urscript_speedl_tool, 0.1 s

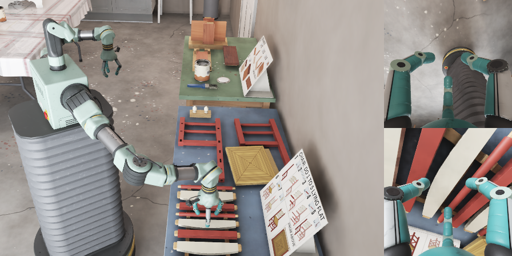R 93 1182 1116, 1 100 0, 2 0 100, 71, tips 0 -44 146, 38 22 147, -38 22 147. L -455 991 2050, 0 100 0, 100 0 3, 53, tips 0 34 147, 30 -17 146, -30 -17 146. Base. Camera 1244, 1 56 83, 100 -2 0

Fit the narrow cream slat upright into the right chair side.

speedl(in_tool([-0.002, -0.001, 0.071, 0.00, 0.00, 0.00]), a=5) # right
rq_move(127) # right
set_thumb([0.000, 0.000, 0.000]) # right
set_index([0.000, 0.000, 0.000]) # right
set_middle([0.000, 0.000, 0.000]) # right
speedl(in_tool([0.000, 0.000, 0.000, 0.00, 0.00, 0.00]), a=5) # left
rq_move(159) # left
set_thumb([0.000, 0.000, 0.000]) # left
set_index([0.000, 0.000, 0.000]) # left
set_middle([0.000, 0.000, 0.000]) # left
set_base([0.000, 0.000, 0.00])
